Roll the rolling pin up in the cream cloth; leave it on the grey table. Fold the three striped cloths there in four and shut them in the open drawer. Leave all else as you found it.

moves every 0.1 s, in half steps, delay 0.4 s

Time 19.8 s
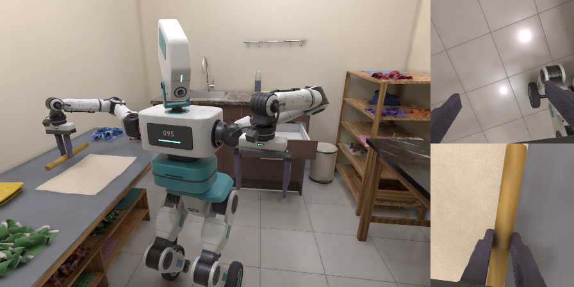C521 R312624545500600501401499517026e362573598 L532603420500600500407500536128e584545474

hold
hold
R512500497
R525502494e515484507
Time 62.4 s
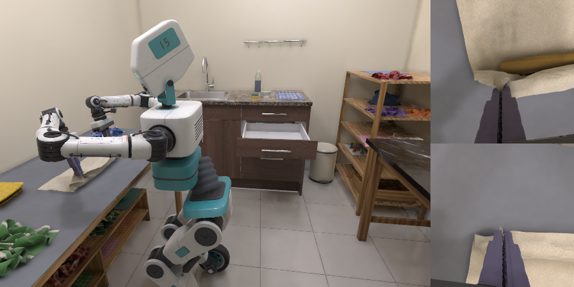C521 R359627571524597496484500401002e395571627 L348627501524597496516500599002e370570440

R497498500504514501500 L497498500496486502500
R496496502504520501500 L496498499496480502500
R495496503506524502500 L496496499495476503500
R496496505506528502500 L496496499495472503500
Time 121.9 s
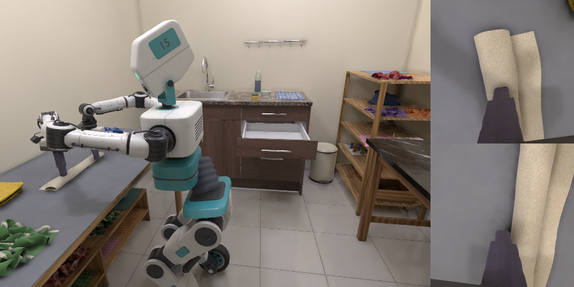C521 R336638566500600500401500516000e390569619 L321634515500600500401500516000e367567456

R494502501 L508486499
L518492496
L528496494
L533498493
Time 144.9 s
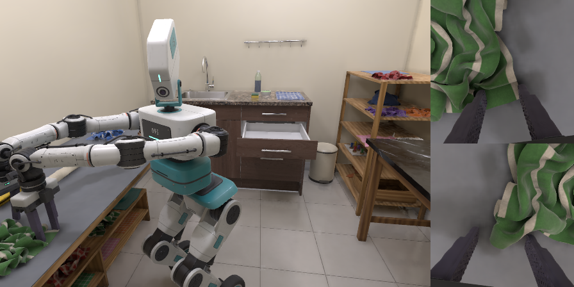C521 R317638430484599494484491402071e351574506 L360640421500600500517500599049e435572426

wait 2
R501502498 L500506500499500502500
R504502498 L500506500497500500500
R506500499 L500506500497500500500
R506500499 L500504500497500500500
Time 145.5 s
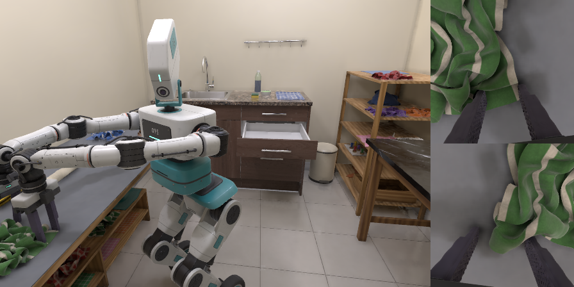C521 R318640430484599493484491402071e351575506 L360641420500600499517500599049e435572426

hold
L500504500500500500500
hold
hold
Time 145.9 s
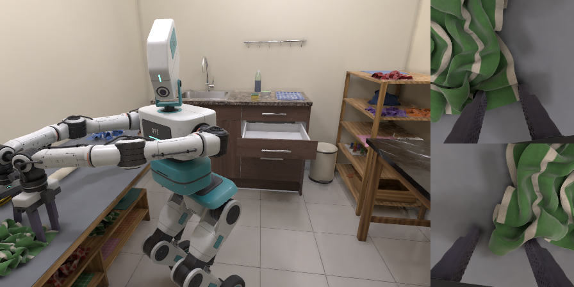C521 R319640430484599493484491402071e351574506 L360641420500600497517503599049e436571426

R500500500500500500492 L501506498500500500490
L500506497500500500490
L500504497500500500490
hold
L500504497
hold
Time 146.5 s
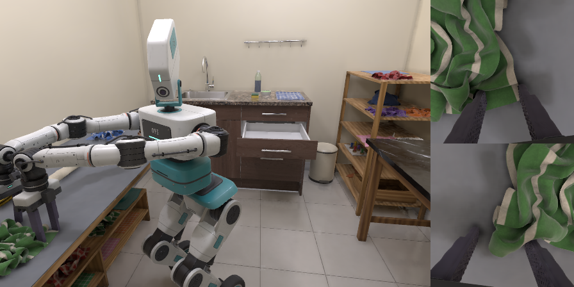C521 R319640430484599493484491402071e351574506 L360641420499600496517504599049e436571425

R498502499501500498491 L501504496500500500495
L499504494
R501502498500500500491 L501504493500498500490
L501504493
R499502502500500500491 L499504492500500500490
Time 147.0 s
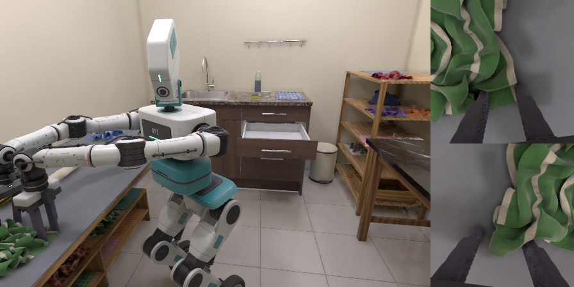C521 R319640430484599493484491402063e351574506 L360641421499600497517504599039e436571425

L498504493500500500490
R500502500500500500490 L499504494500500500490
L500504497501500498497
R500502500500500500490 L499504494501500498490
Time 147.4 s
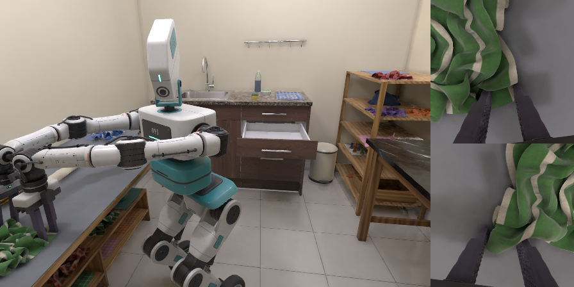C521 R319640430485599494484491402045e351575506 L360641420499600497516503599034e436572425

R500502500500500500490
R498502499500500500492 L500504497503500500497
L499504494
R500502500500500500492 L500504497503500500495
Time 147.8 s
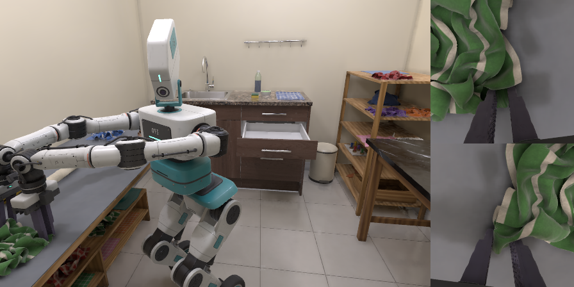C521 R319640430485599494484491402026e351575506 L360641419500600498516502599018e435572426

L499504494
R500500500500500500495
L498504496
hold
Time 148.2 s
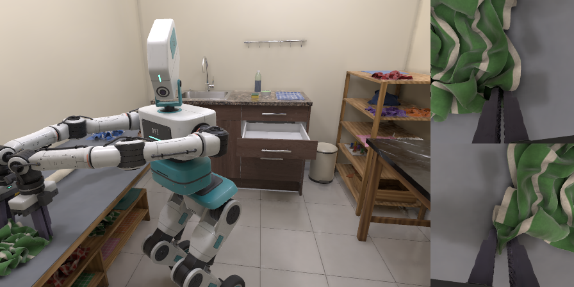C521 R319641430485599494484491402016e351575506 L360641418500600499516501599005e435573427

R500502500
hold
L500504497
hold
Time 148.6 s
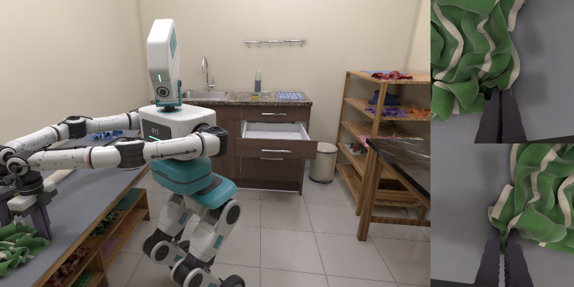C521 R319641430485599494484491402007e351575506 L360641417500600500516500599003e434573427

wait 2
R500494500 L502496497
R500486503 L505488497500502500500
R502478504500502500500 L507480501
R502474504500504500500 L508472503500504500500
R502472504500504500500 L509468502500504500500
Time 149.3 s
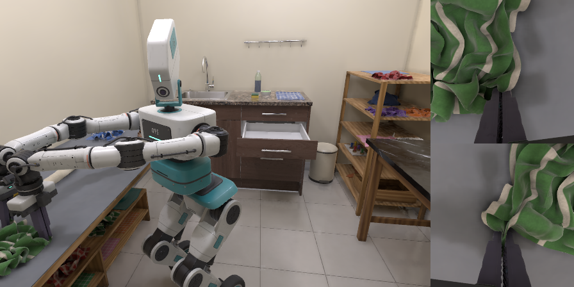C521 R319641430485599494484491402003e351575506 L360641417500600500516500599003e434573427

R501470506498504499500 L512468501501504498500
R502466507498504499500 L512466501501504498500e511474496
R502466507500506500500 L513464503500504500500
R504466508500506500500 L513462503500504500500
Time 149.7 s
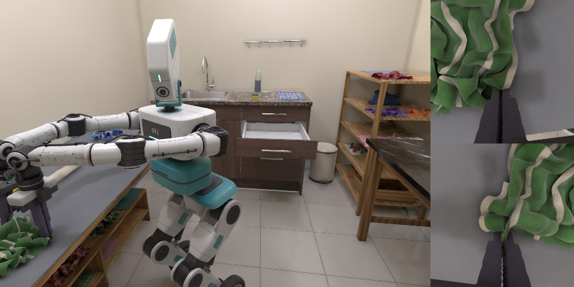C521 R319636431484599494482491402003e350573507 L361637417500600499519501598003e436571425

R504466508498506499500 L514464501500506500500
R503468510498506499500 L514466501500506500500
R504470511500506500500 L516468500501506498500
R508472512500508500500 L518470499500508500500
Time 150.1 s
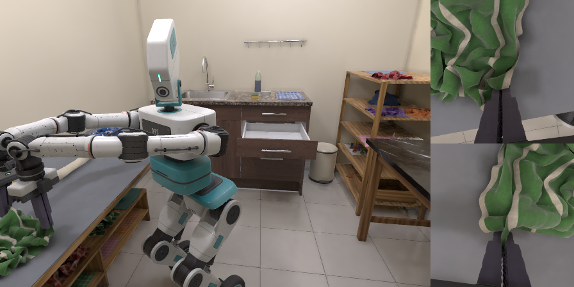C521 R319630432484599494479490403003e350569509 L364630418500600500521500598003e439565423

R513470513498510499500 L520472498499508502500
R520468516497510498500 L525470497499510502500
R526470518497512498500 L530468498499514502500
R534468522497516498500e492474527 L534468496498516503500
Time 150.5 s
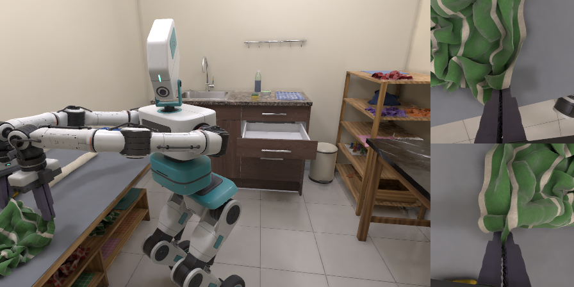C521 R321622434484599493474490404003e349565511 L367621418500600500526500597003e441561421

R541468522497516498500 L537466496498516503500e544472476
R544468525497516498500 L539468495496518502500
R549468526497518495500 L541468494495518503500
R550468527497520495500 L542470495495518503500
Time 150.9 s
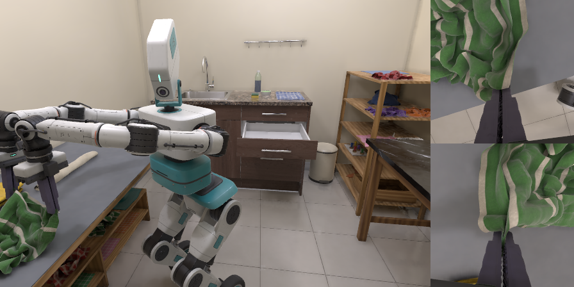C521 R325616437485599492467488406003e347562515 L372616417499600498533502594003e448557417

R551468525495520496500 L542468495495520503500
R551472525495518496500 L541470494493520502500
R550472524495518496500 L541474494494518501500
R548474523497516495500 L538474494496518502500
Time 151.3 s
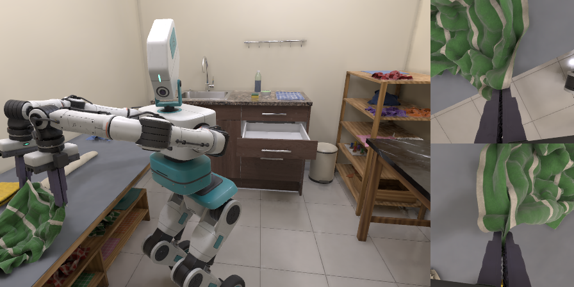C521 R335608443486599491453486413003e345557522 L382608416494600495547507588003e458552411

R547476522497516498500 L535476494495518503500
R541480519497514498500 L531478496495514503500
R535482517497512498500 L527482498494512501500
R527484514498510496500 L522486497496510499500
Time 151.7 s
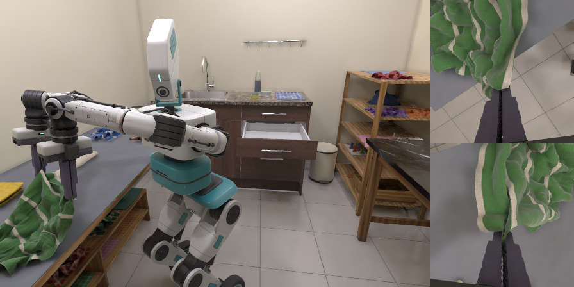C521 R347601449486598489441483421003e344553528 L391601415491599491559512580003e468549407

R521488512500508497500 L518488496497508500500
R511494506
R504498501500502500500 L503498500500502500500
hold
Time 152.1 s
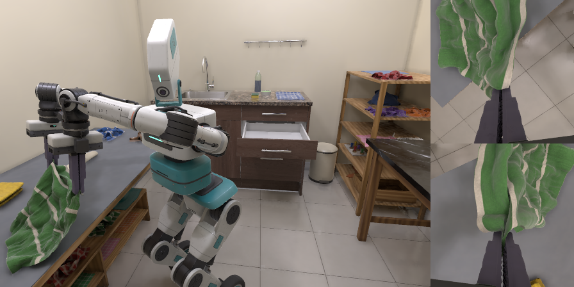C521 R355597453487598488433482428003e344550531 L397597414488599488567517573003e476547405

hold
hold
hold
hold
hold
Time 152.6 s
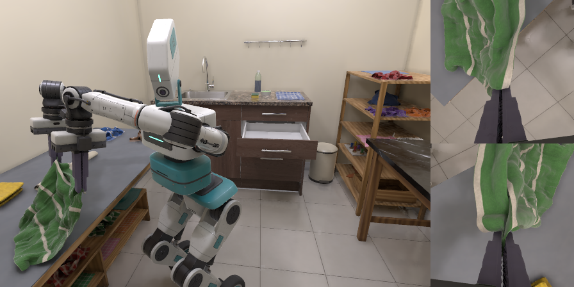C521 R357596454487599488431483430003e344549531 L399596414488598488569517570003e478547404

R500494500 L500494500e503488502
R500482500e500480503 L500482500e503476502
R500466500e500466503 L499466502e502464501
R500456500e500458503 L500456500e500458500
R500448500e502454501 L500448500e499454502
R500448500e502454501 L500450500e499456502
R500456500e500458500 L500456500e500458500
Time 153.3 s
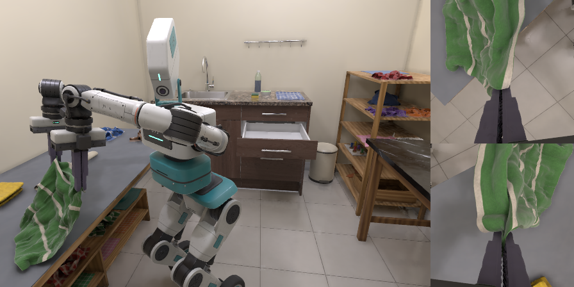C521 R357595454487599488431483430003e344547531 L399594414488599488569517570003e478545404

R500460500e499458502 L500458500e500458500
R500460500e499458502 L500460500e501458498
R500456500e499458502 L500458500e500456500
R500458500e499458502 L500458500e502456501
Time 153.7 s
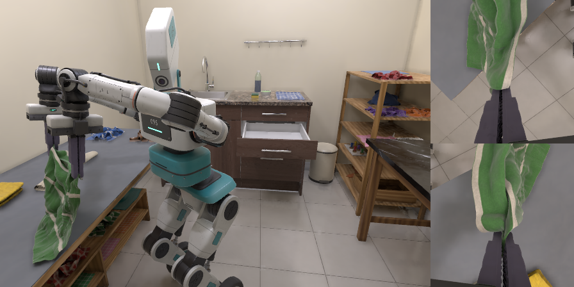C521 R357584454487599488431483430003e345537531 L399584414488599488569517570003e478535405

R500460500e499458502 L500458500e500458500
R500464500e499460502 L500464500e501460498
R500474500e498468503 L500474500e502466497
Re498484503
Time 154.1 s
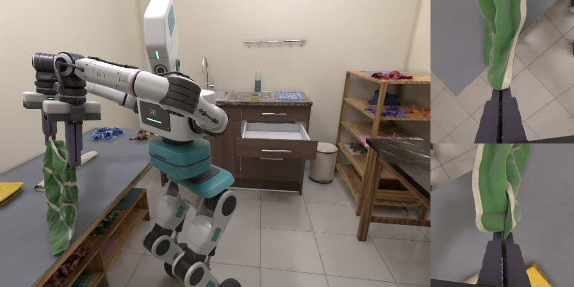C521 R357574454487599488431483430003e345528531 L399574414488599488569517570003e478525405

hold
hold
R500496500
R500496500
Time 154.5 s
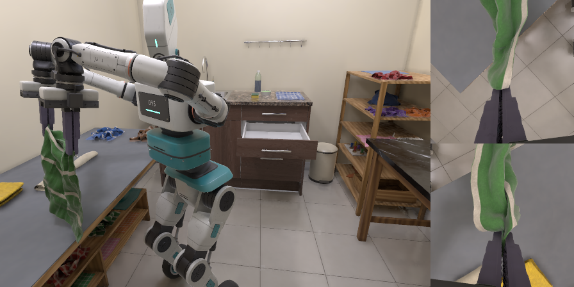C521 R357566454487599488431483429003e344519531 L399566414488598488569517570003e478517405

L500498500
hold
hold
hold
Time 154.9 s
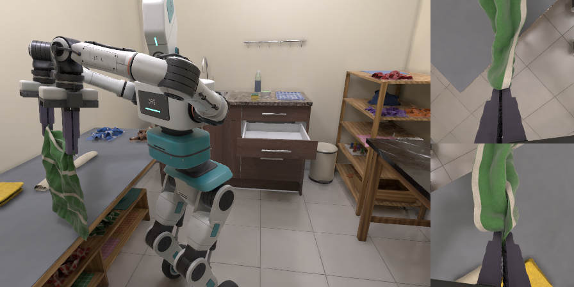C521 R357566454487599488431483430003e344519531 L399566414488599488569517570003e478516404

hold
hold
hold
hold
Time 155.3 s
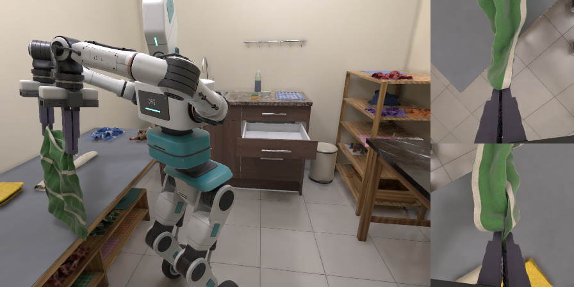C521 R357566454487599488431483430003e344519531 L399566414488599488569517570003e478516404

hold
hold
hold
hold
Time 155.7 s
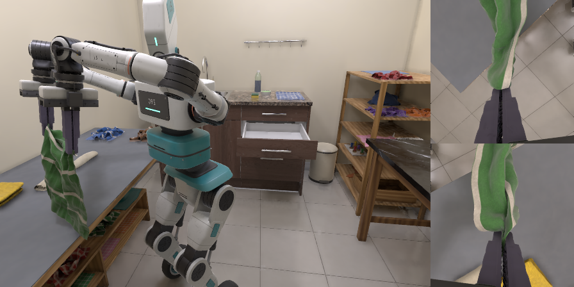C521 R357566454487599488431483430003e344519531 L399566414488599488569517570003e478516404

hold
hold
hold
hold
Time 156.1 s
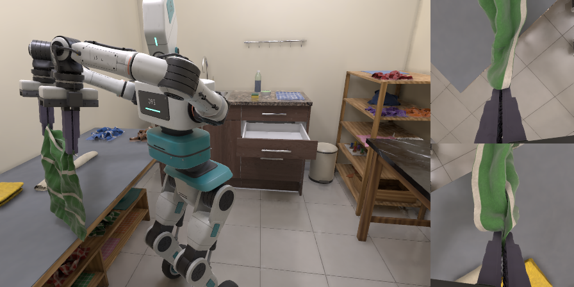C521 R357566454487599488431483430003e344519531 L399566414488599488569517570003e478516404

hold
hold
hold
hold
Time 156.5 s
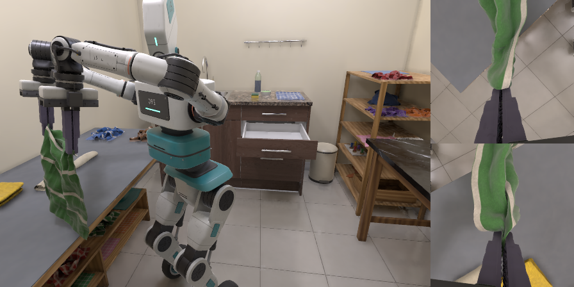C521 R357566454487599488431483430003e344519531 L399566414488599488569517570003e478516404

B500500497
B500500490
B500500480
R499500502 B500500470
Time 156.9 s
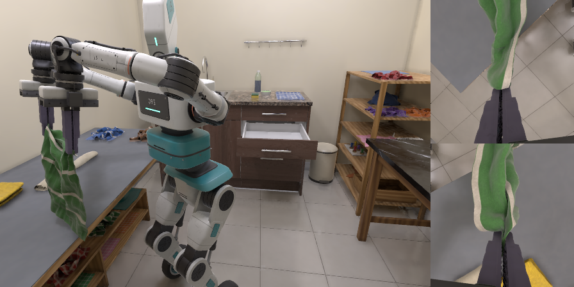C521 R357566454487599488431483430003e344519531 L399566414488599488569517570003e478516404

L499500502 B500500460
R499500502 B500500452
L499500502 B500500444
B500500437
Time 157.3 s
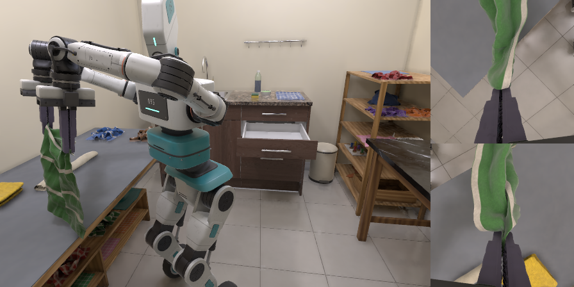C521 R354566458487599489428483432003e345519535 L395566416487599489572517568003e475516404

L499500502 B500500431
R500500503 B500500427
B500500424
B500500422
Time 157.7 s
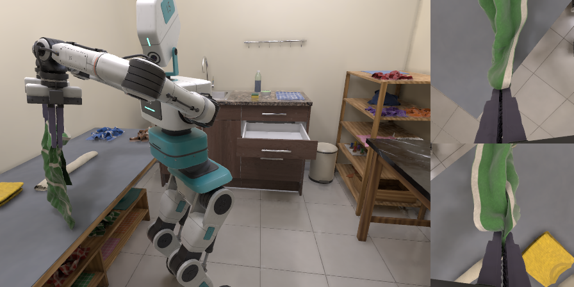C521 R346566476485599491419483444003e348519552 L379566429486599491581517556003e458516404

L499498502 B500500420
B500500421
L500500500 B500500423
B500500427
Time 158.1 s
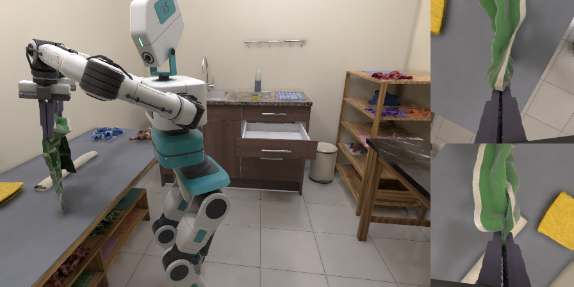C521 R339566500484599494409483461003e357519577 L362566447484599494591517539003e432516408

B500500431
B500500436
B500500443
B500500451
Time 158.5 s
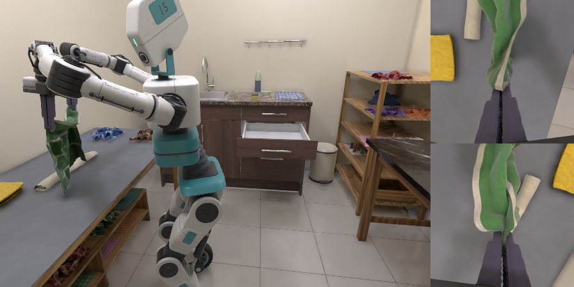C521 R338566531483599498403483484003e373519601 L347565474483599497597517516003e405516419

B500500459
R498498499 L500500497 B500500468
B500500478
R500500497 B500500488
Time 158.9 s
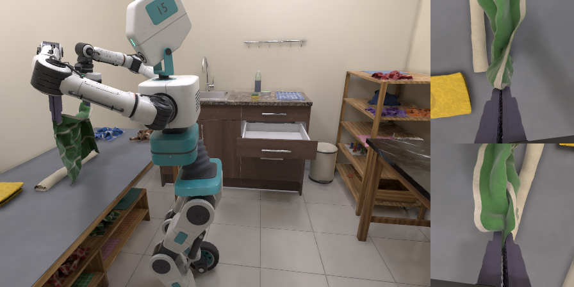C521 R342566558483599502402483506003e390519617 L339566500483599501598517494003e386516432

L500500497
R500500497
L501500498
hold
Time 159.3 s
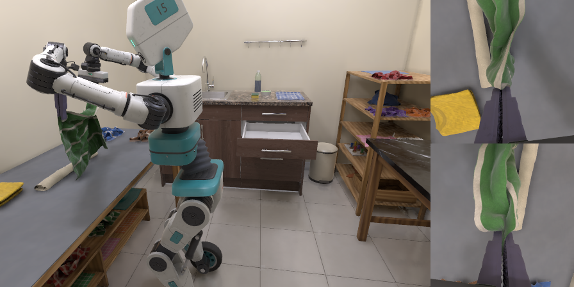C521 R346566568483599503402483514003e400519623 L338566510483599503598517486003e377516440

hold
hold
hold
hold
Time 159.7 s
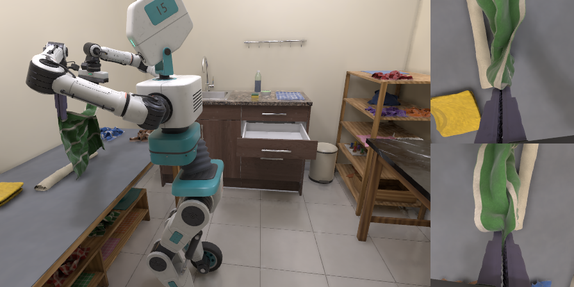C521 R346566568483599503403483514003e401519623 L338566510483598503597517486003e377516440

hold
hold
hold
hold
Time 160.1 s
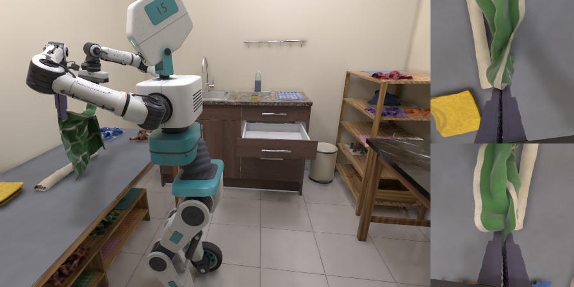C521 R346566568483599503403483514003e401519623 L338566510483599503597517486003e377516440

hold
hold
hold
hold
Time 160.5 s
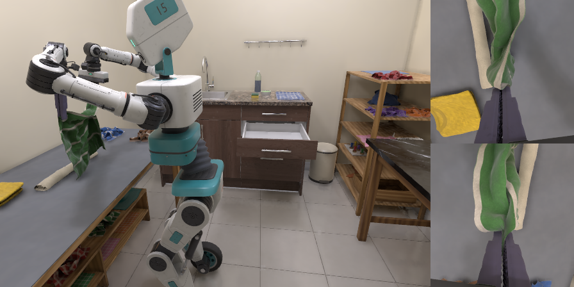C521 R346566568483599503403483514003e401519623 L338566510483599503597517486003e377516441

hold
hold
hold
hold
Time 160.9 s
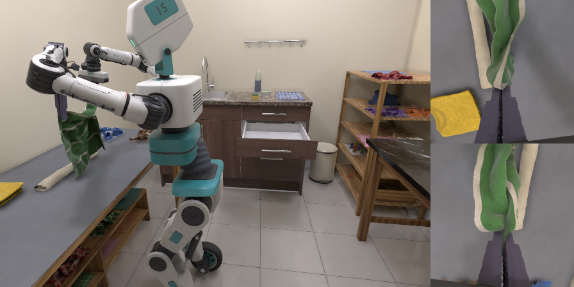C521 R346566568483599503403483514003e401519623 L338566510483599503597517486003e377516441

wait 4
R507502501 L507500498
R516502500 L515500494
R523502500500500503500 L521500493500500503500
R526502500 L525502491
R527504501 L526502490
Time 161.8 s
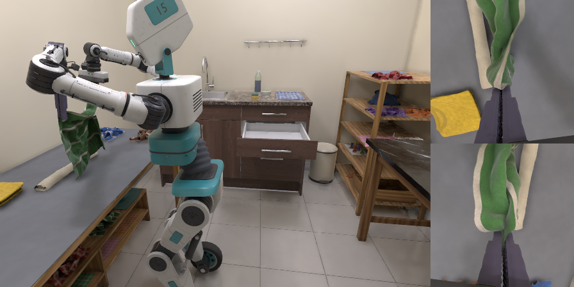C521 R346566568483599503403483514003e401519623 L338566510483599503597517486003e377516441

R532504502500500500500 L529500490500500500500
R534504502500500503500 L533500488500500503500
R537504501 L536500487
R538504500 L536502487
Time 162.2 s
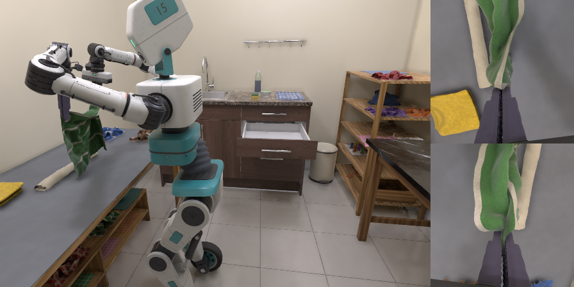C521 R350566568482598504403481514003e403519626 L342566509481598503597519486003e378516437

R537504501502500501500 L536502487500500500500
R537506501500500503500 L534502489500500503500e516492480
R537504501 L533502488
R534504502 L533502488499502502500
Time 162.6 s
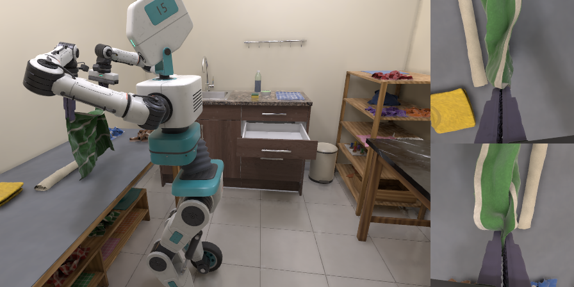C521 R356567568480598504403480514003e406519630 L348566507480598503597521486003e380516433

R530504501502502501500 L529502490
R528504500 L526500490500500503500
R526504500500500503500 L525500491
R520502501 L519500495
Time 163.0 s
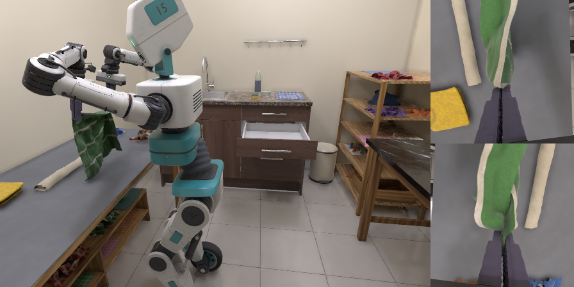C521 R366568568478598504403478514003e409519633 L356566504478597504596522486003e383515428

R514502501 L514500496
R507502501 L508502496500500500500
R503500500
hold
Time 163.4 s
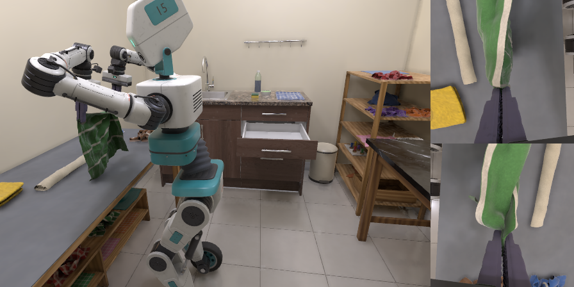C521 R372569568477597505404476514003e411519635 L362567501476597504596524486003e385515425

hold
hold
hold
hold
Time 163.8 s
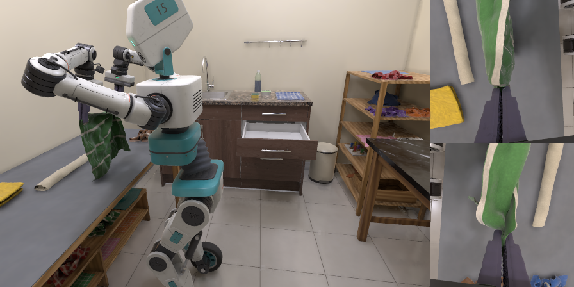C521 R374569569477597504404476514003e412519636 L364567501476597504596524486003e386515424

hold
hold
hold
hold
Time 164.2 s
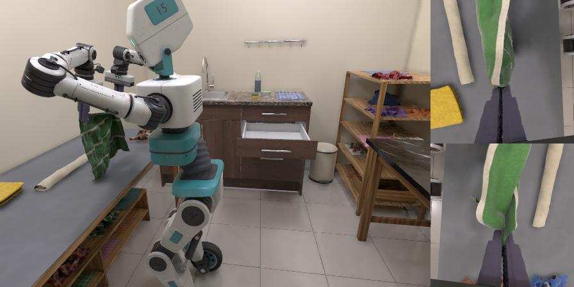C521 R374569569477597504404476514003e412519636 L364567501476597504596524486003e386515424

hold
hold
hold
hold
